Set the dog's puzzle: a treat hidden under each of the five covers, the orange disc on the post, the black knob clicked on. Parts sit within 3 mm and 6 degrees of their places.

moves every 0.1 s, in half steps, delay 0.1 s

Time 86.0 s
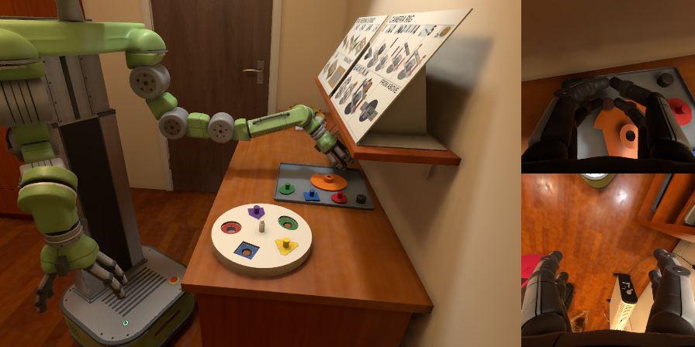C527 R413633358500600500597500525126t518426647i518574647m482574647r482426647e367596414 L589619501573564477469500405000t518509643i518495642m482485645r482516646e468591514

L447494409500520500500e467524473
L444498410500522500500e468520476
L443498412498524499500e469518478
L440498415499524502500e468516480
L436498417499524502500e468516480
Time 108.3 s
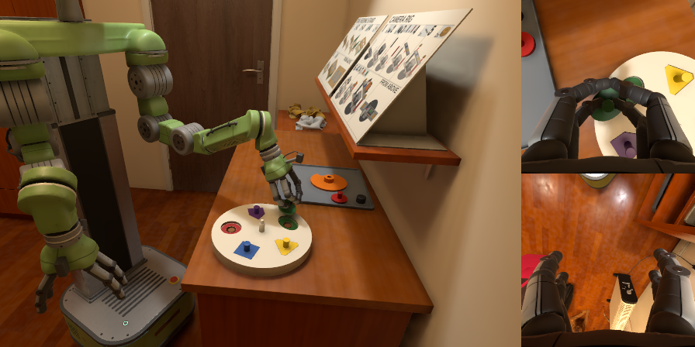C527 R413633358500600500597500525126t518426647i518574647m482574647r482426647e367596414 L530620431546587480461500408000t518508642i518497640m482488645r482513645e443593488

L493500451498478499500t500510503i500486505m500502499r500498499
L495506468498486499500t500501500i500498501m500511495r500489495
L497508485500494500500t500481490i500525485m500532481r500468481
L497506496500498500500t500465477i500544464m500548460r500451460
L500500500t500466474i500543458m500553449r500447449
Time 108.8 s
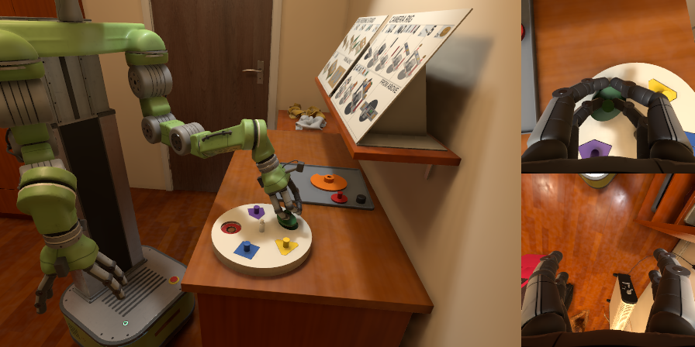C527 R412633357500600500597500525126t518426647i518574647m482574647r482426647e367596414 L529622422548587488475500403000t518507640i518497639m482488645r482512645e444590479

Lt500474481i500534470m500549458r500451458
Lt500480487i500528480m500542469r500458469
Lt500486491i500521486m500528481r500472480
Lt500516506i500484508m500489505r500511505
Lt500514506i500483508m500488505
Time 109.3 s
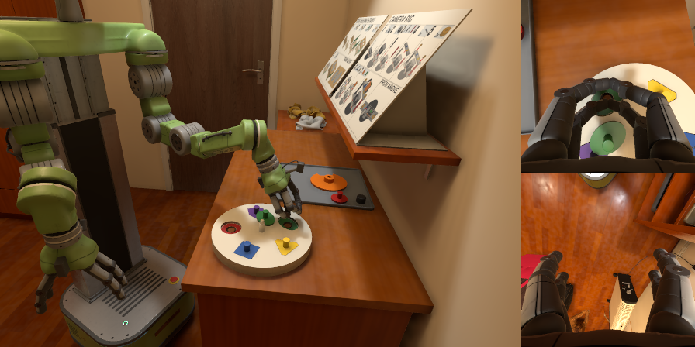C527 R412633358500600500597500525126t518426647i518574647m482574647r482426647e367596414 L530622422549587488475500403000t518507640i518497639m482496642r482505642e444590479

L500500504r500511504
Lt500505502i500492503r500506502
Li500499501m500498501
Lt500500501
Lt500496498i500509496m500509496r500490496
Lt500477488i500534480m500534480r500466480
